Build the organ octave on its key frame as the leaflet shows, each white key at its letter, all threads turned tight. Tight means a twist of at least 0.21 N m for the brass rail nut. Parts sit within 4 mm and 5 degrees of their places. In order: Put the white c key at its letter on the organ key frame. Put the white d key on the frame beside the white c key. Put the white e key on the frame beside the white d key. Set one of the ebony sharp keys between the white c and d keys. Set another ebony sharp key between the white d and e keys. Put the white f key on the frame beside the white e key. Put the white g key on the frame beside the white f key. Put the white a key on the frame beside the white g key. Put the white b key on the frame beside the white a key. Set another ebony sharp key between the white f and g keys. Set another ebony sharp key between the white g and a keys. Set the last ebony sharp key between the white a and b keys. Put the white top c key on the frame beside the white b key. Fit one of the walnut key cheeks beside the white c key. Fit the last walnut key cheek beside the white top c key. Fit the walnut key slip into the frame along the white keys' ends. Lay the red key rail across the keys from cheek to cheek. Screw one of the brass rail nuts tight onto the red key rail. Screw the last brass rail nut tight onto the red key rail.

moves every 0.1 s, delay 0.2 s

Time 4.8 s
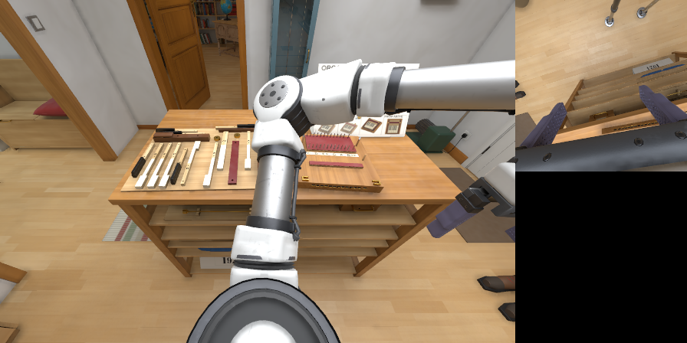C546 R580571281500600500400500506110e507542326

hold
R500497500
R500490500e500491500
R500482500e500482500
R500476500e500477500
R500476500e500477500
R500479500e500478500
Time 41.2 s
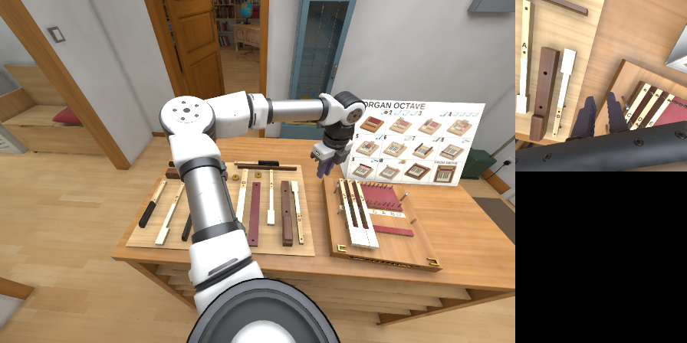C546 R547614357501600501585499552018e464550323

R450500537500471500500
R449500537500471501500
R450500538500471501500
R451502537501471500500
R453505535501472500500
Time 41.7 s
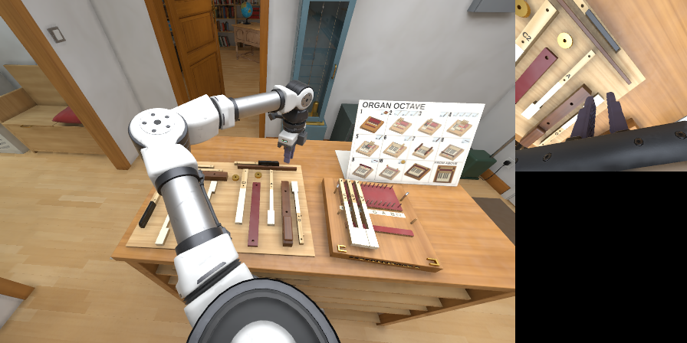C546 R520614376500600500547500588018e452553318

R460514530500476501500
R469523524500481501500
R482527514501489500500
R491524506501495500500
R497514502
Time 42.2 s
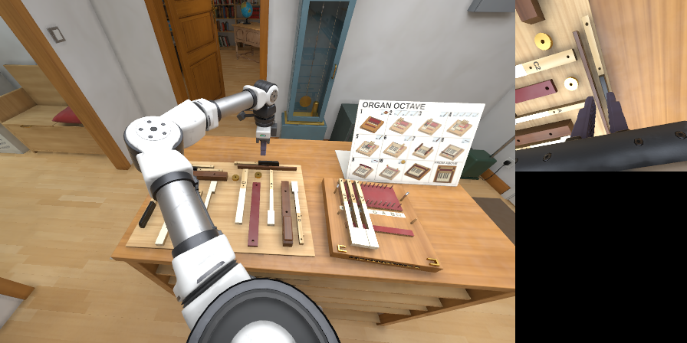C546 R501620391500600500508500600018e448556317

R500505501
R501501500
hold
hold
hold
R502508499
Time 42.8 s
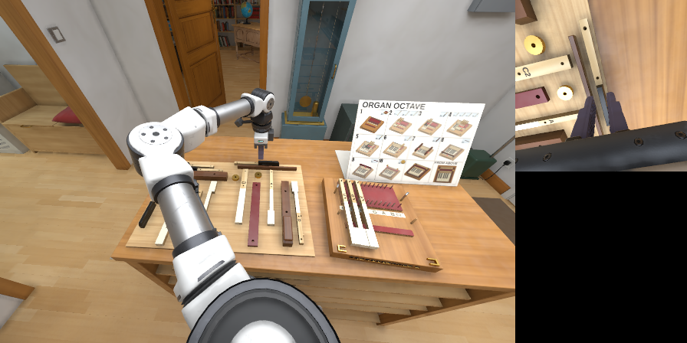C546 R498626392500600501503499600018e447559318

R504516499
R503520499
R502517500500500500482
R500510500
R500504500
hold
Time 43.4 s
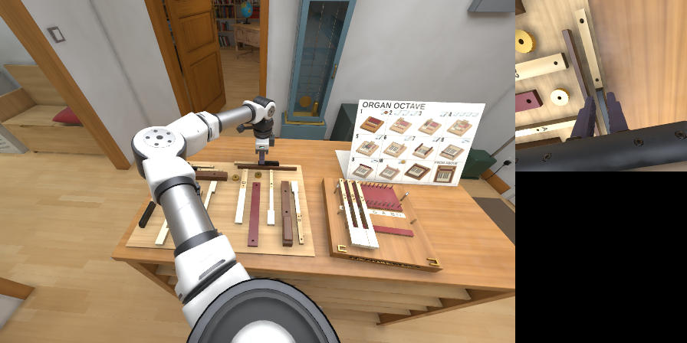C546 R499632392500600501503499600018e448563318

hold
hold
R500498500
R500489500
R500477500
R500467499500501500500
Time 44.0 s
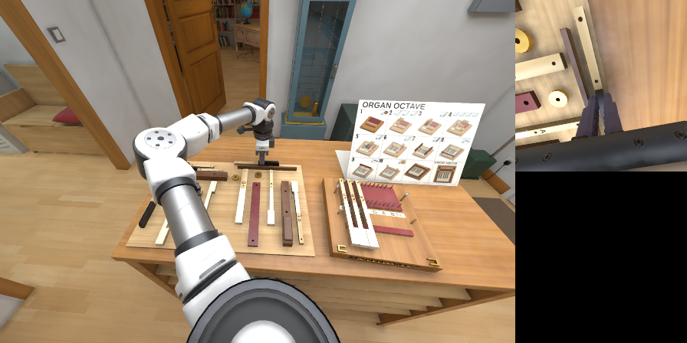C546 R500634392500600501503499600009e448563319

R503462497500502500500e501487497
R511462491500507500500e501485496
R521465483500514500500
R533475472500523500500
R542487463499529500500
